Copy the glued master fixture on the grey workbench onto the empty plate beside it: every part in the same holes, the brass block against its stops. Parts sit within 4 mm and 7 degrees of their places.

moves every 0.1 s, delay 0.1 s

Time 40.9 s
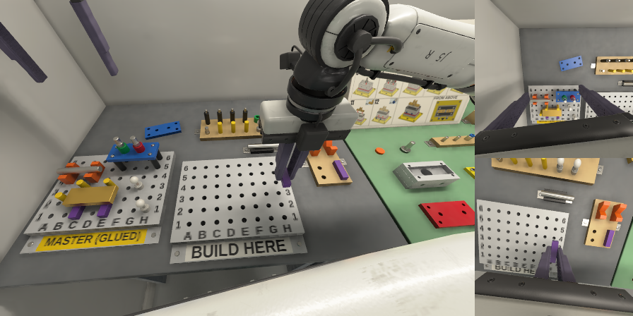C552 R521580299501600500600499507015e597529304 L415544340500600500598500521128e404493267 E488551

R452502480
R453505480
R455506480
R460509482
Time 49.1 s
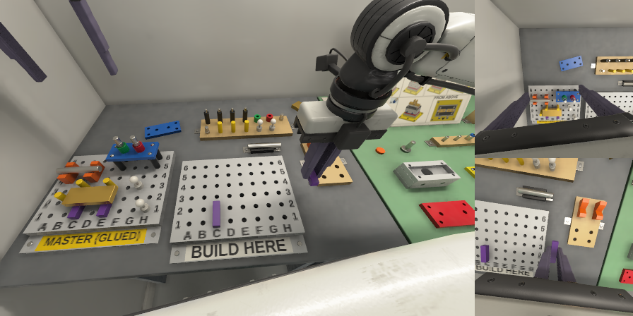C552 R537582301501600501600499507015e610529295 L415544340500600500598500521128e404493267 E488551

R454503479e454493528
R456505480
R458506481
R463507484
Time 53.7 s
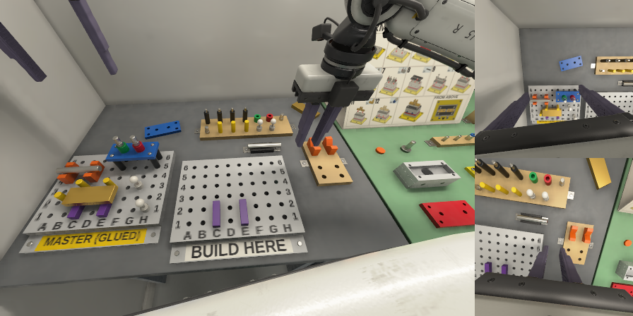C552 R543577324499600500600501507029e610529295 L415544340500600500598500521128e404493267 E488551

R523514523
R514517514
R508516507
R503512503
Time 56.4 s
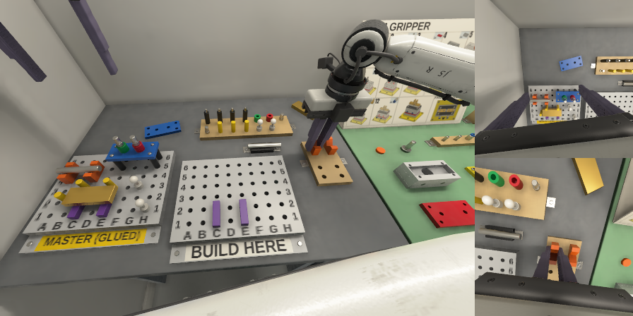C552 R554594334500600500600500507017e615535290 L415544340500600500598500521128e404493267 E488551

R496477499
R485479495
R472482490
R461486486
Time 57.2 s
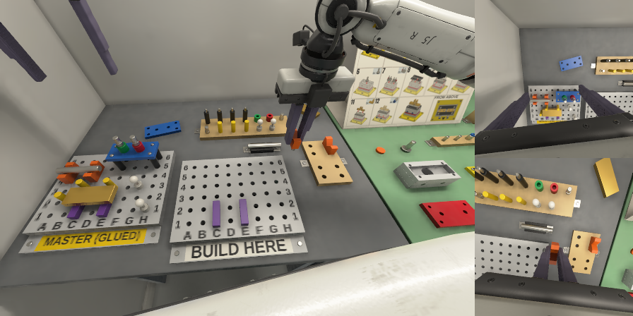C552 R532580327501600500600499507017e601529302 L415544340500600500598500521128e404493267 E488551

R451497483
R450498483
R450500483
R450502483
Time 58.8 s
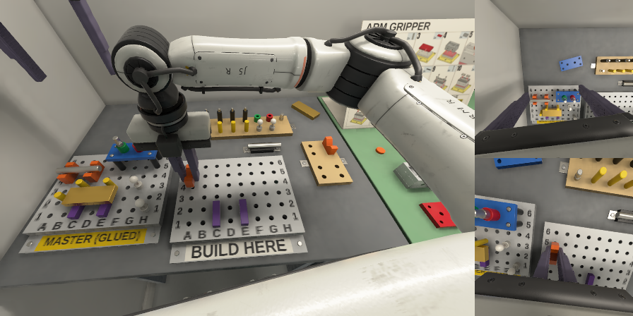C552 R470590306500600500600500507017e545530313 L415544340500600500598500521128e404493267 E488551

R500500500
hold
R500502500
R500504500
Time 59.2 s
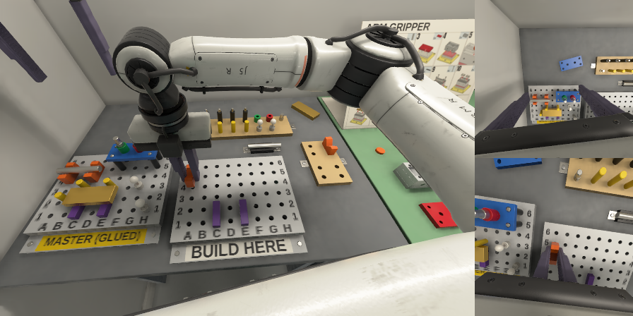C552 R470590306500600500600500507017e545529313 L415544340500600500598500521128e404493267 E488551

R500506500
R500506500
R500506500
R500505500
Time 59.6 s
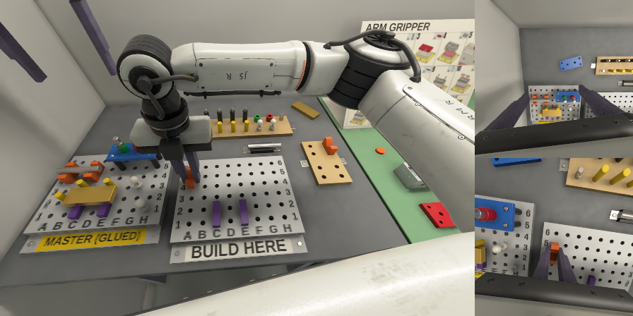C552 R470593306500600500600500507017e545530313 L415544340500600500598500521128e404493267 E488551

R500504500
hold
hold
R500500500500500500510
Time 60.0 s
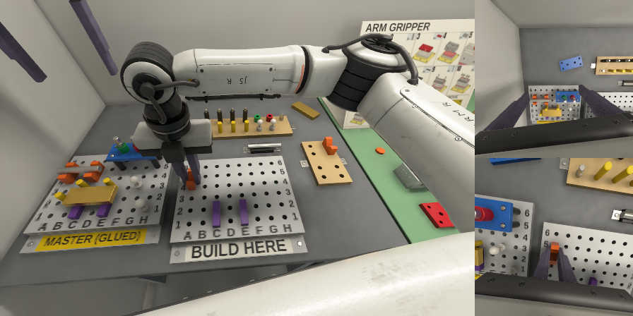C552 R470594306500600500600500507017e545531313 L415544340500600500598500521128e404493267 E488551

R500500500500500500507
hold
hold
hold
R500496500500500500505
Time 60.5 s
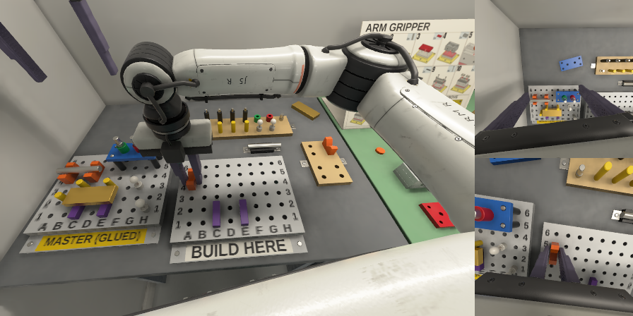C552 R470594306500600500600500507024e545531313 L415544340500600500598500521128e404493267 E488551

R500490500
R500480500
R501472500
R509470503
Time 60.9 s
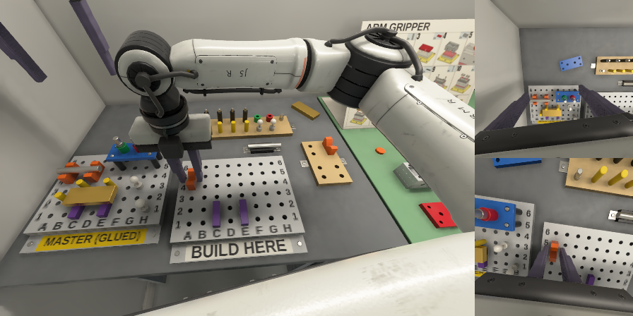C552 R470590306500600500600500507029e545529313 L415544340500600500598500521128e404493267 E488551

R521473507
R534478510
R544483513
R549489515e547495499
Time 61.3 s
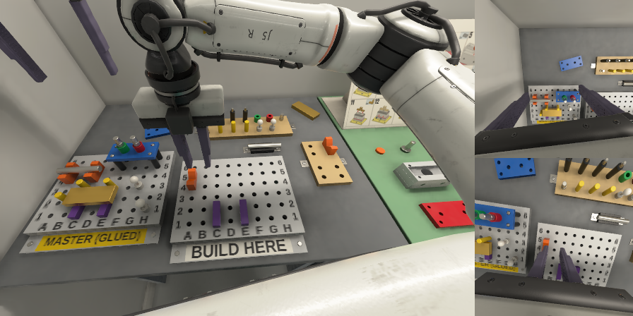C552 R479578308500600501600500507029e553523314 L415544340500600500598500521128e404493267 E488551

R550493516e550488494
R551495516e549492491
R551497515e547500489
R551499515
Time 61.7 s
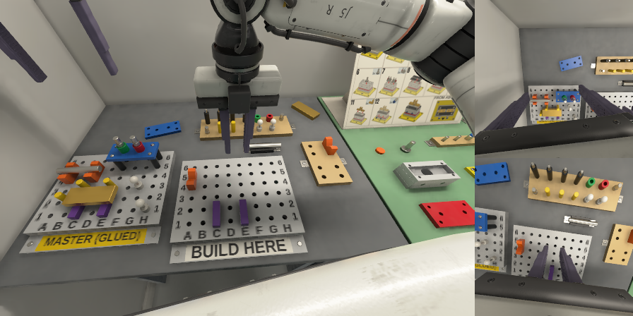C552 R501574315499600501600501507029e575520311 L415544340500600500598500521128e404493267 E488551

R551500516
R551501516
R551503516
R551504516
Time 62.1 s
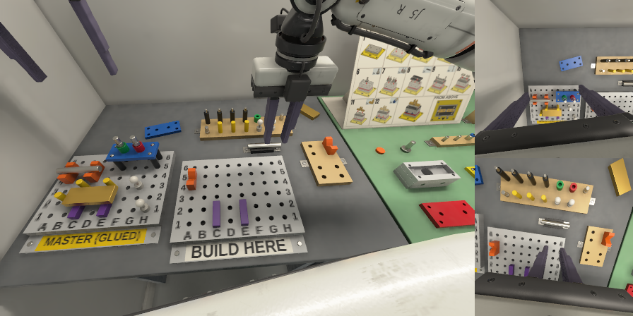C552 R524574322499600500600501507029e595523304 L415544340500600500598500521128e404493267 E488551

R551505516
R550507515
R549509515e527506476
R545511514e522503478
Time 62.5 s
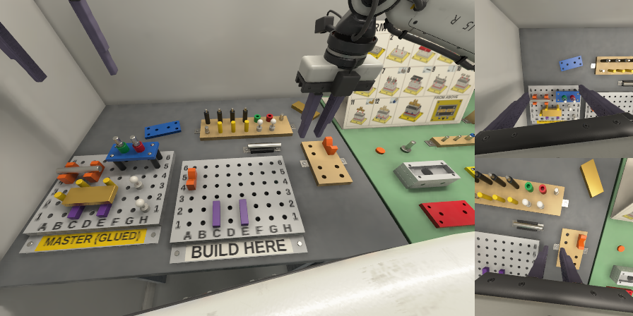C552 R546576329499600500600501507029e611527294 L415544340500600500598500521128e404493267 E488551

R539513513
R529515509500500499500
R519517505
R510515503
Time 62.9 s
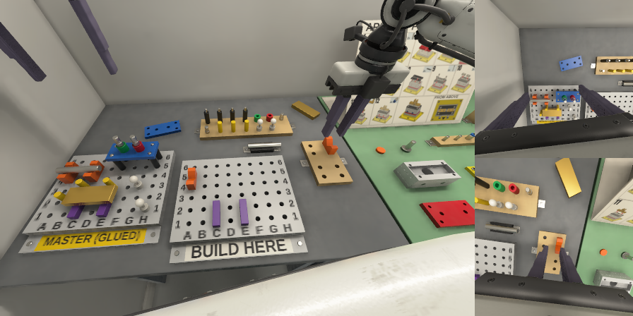C552 R563581334499600500600501507029e619529286 L415543340500600500598500521128e404493267 E488551

R503511501
R500506501
hold
hold
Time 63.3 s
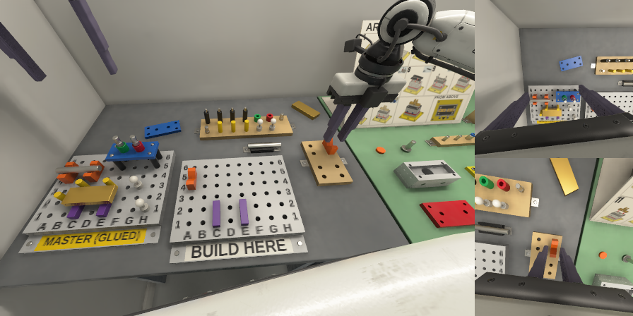C552 R566586335500600500600500507029e620531284 L415543340500600500598500521128e404493267 E488551

R500505500
R500510500
R500516500
R500518500
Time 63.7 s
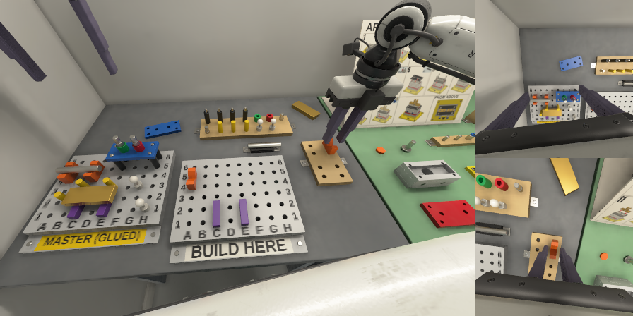C552 R566589335500600500600500507029e620532284 L415543340500600500598500521128e404493267 E488551

R500514500
R500509500
hold
hold
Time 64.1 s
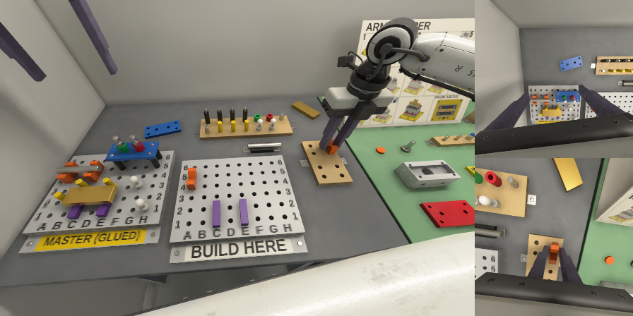C552 R566595335500600500600500507029e620533284 L415543340500600500598500521128e404493267 E488551

R500500500500500500470
hold
hold
hold
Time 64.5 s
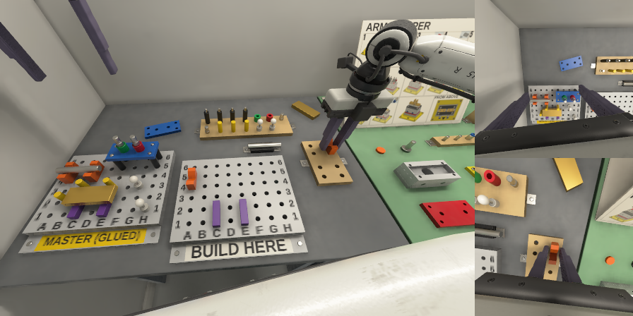C552 R566595335500600500600500507018e620533284 L415543340500600500598500521128e404493267 E488551

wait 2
R499499500
R499494500
R500488500
R500482500
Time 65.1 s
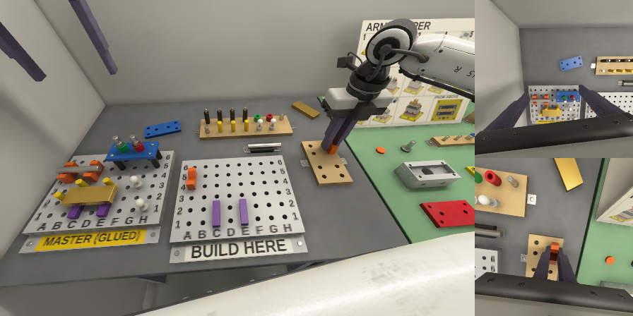C552 R566594335500600500600500507017e620533284 L415543340500600500598500521128e404493267 E488551

R497478499
R486478495
R474481491
R463486487
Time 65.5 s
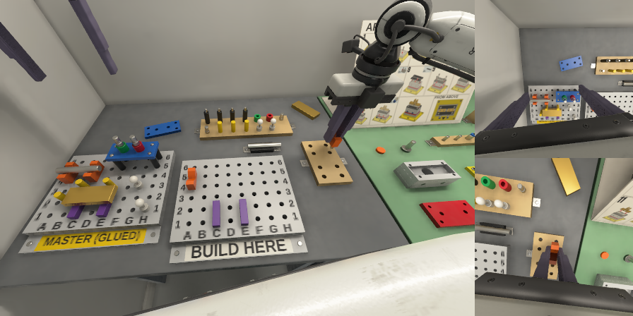C552 R563585334500600500600500507017e619531285 L415543340500600500598500521128e404493267 E488551

R456489484e481492520
R452491483e477490522
R451494483
R451496483
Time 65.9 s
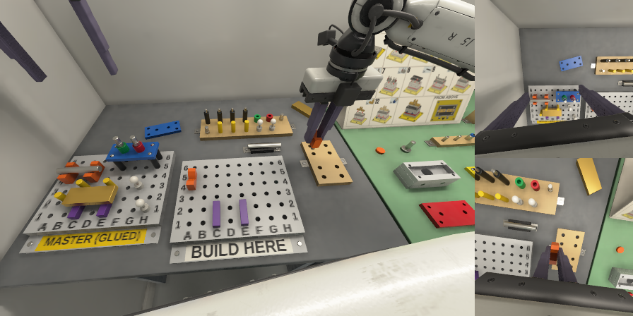C552 R545581328501600500600499507017e610528294 L415544340500600500598500521128e404493267 E488551

R451497483
R451498483
R452500483e462494519
R452502483e462492516
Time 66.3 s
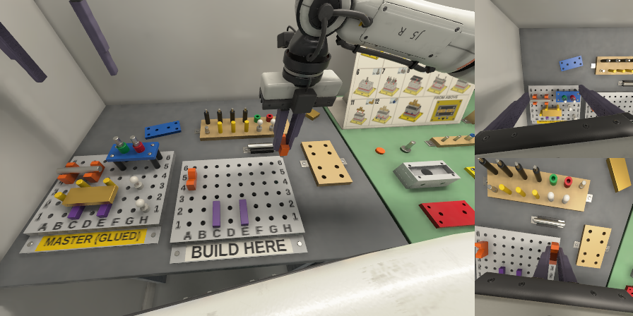C552 R523579320501600500600499507017e595526305 L415544340500600500598500521128e404493267 E488551

R452503483e458496515
R452505483e457499513
R454507483e457501510
R459510486e462500506
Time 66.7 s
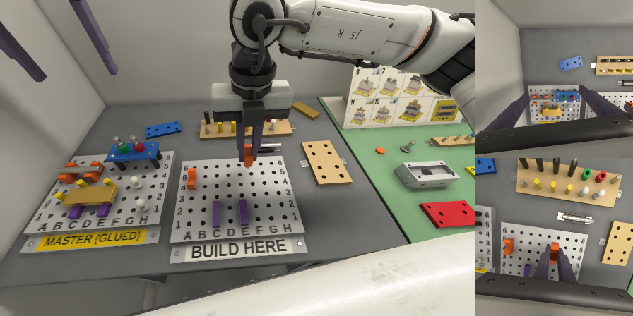C552 R502581313501600500600499507017e576524312 L415544340500600500598500521128e404493267 E488551

R466512488e470504504
R477514492e478506502
R486516495
R494513498
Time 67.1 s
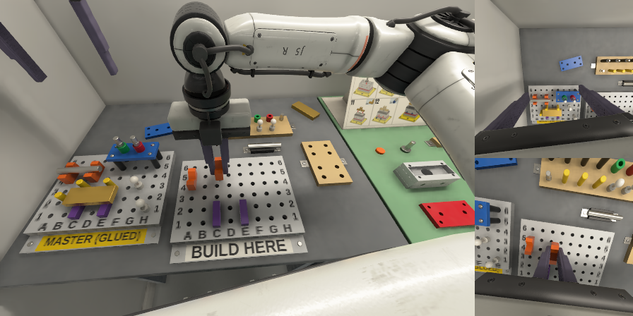C552 R487586307501600500600499507017e561525314 L415544340500600500598500521128e404493267 E488551

R499508500
R501504500
hold
R500500500
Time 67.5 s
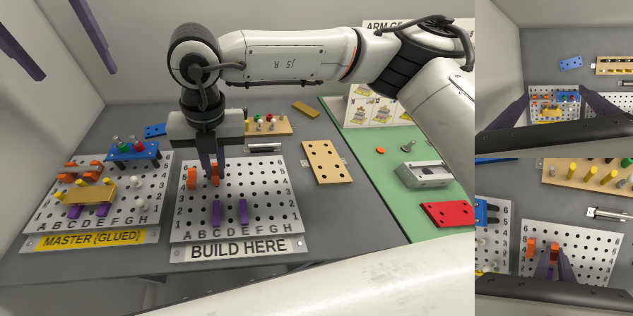C552 R485590307500600500600500507017e560527314 L415543340500600500598500521128e404493267 E488551

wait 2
R500502500
R500504501
R500506501
R500506500
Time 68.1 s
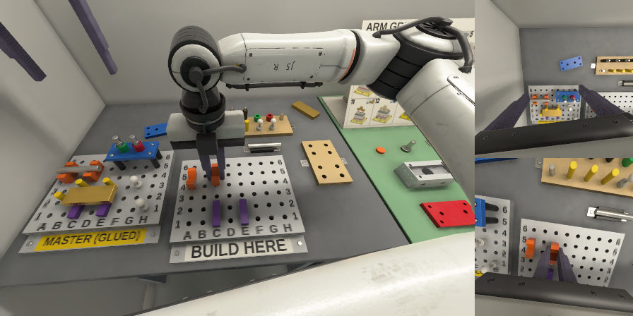C552 R486591307500600500600500507017e560527314 L415543340500600500598500521128e404493267 E488551

R500505500
R500505500
R500504500
hold
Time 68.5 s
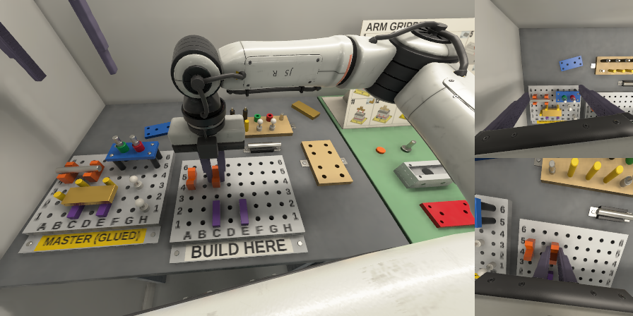C552 R485593307500600500600500507017e560528314 L415543340500600500598500521128e404493267 E488551

hold
R500500500500500500510
R500500500500500500507
hold
hold
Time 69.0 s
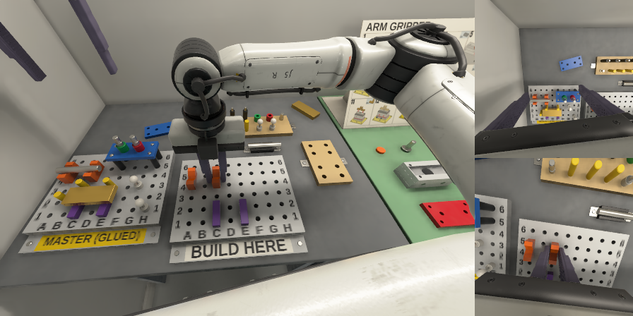C552 R485594307500600500600500507027e560529314 L415543340500600500598500521128e404493267 E488551

R500498500
R500493500
R500485501
R500474503
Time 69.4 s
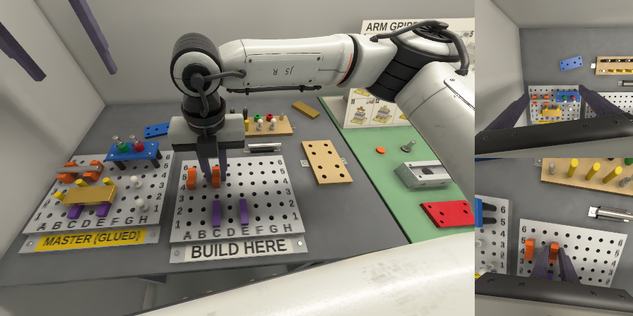C552 R486591307500600500600500507024e560528314 L415543340500600500598500521128e404493267 E488551

R500467510
R499468524
R499474539
R499484548
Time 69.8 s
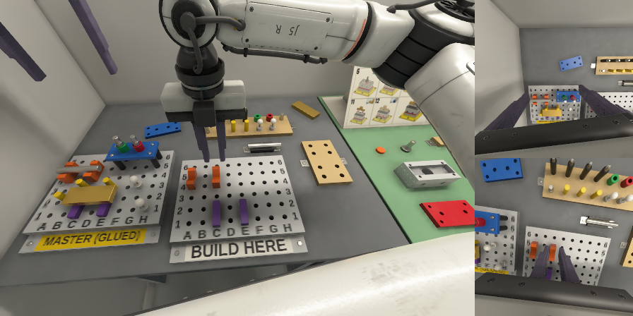C552 R485578315500600500600500507024e560522314 L415543340500600500598500521128e404493267 E488551

R499492552
R500499554
R500504552
R500508547
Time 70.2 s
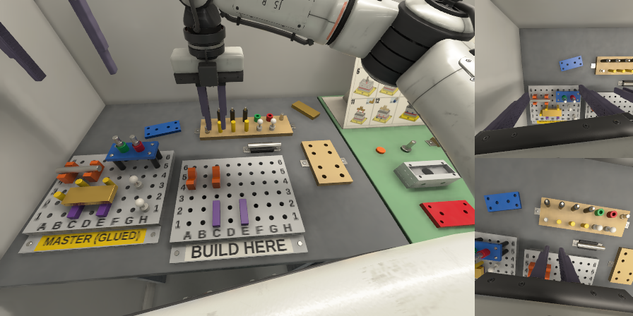C552 R485575337500600499600500507024e556521313 L415543340500600500598500521128e404493267 E488551

R499512538
R499515528
R499515518
R500513508
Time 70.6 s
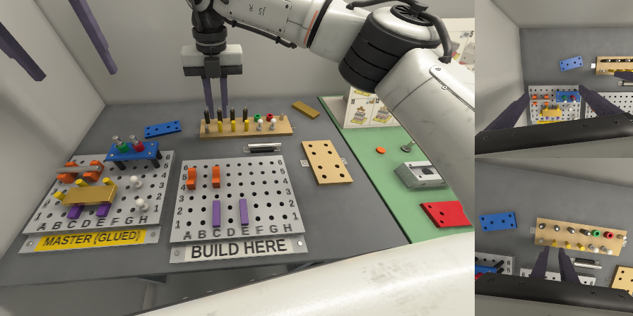C552 R485580352500600499600500507024e548523313 L415543340500600500598500521128e404493267 E488551

R500510502
hold
hold
hold
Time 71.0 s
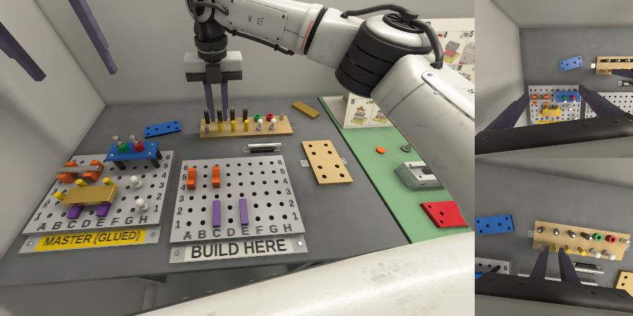C552 R485583353500600500600500507024e548525313 L415543340500600500598500521128e404493267 E488551

R500505500
R500510500
R500515500
R500516500
R500513500
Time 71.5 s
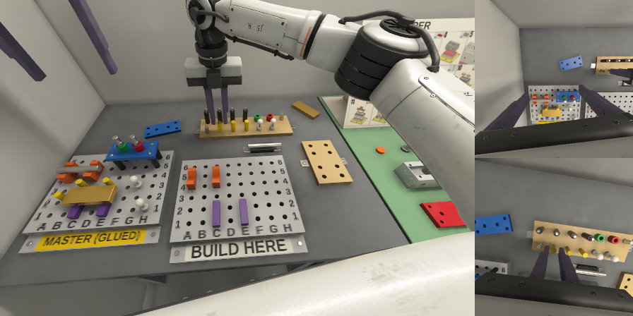C552 R485587353500600500600500507024e548527313 L415543340500600500598500521128e404493267 E488551

R500508500
R500504500
hold
hold
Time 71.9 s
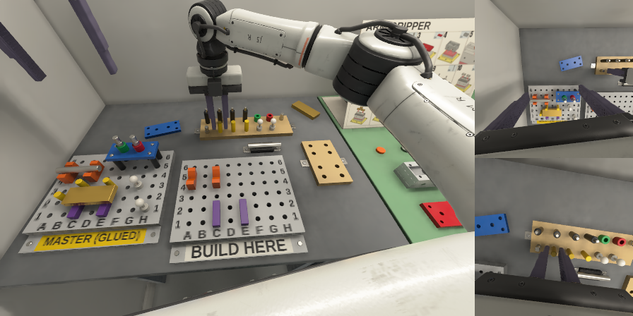C552 R485591353500600500600500507024e548529314 L415543340500600500598500521128e404493267 E488551

R500500500500500500475
hold
hold
hold
hold
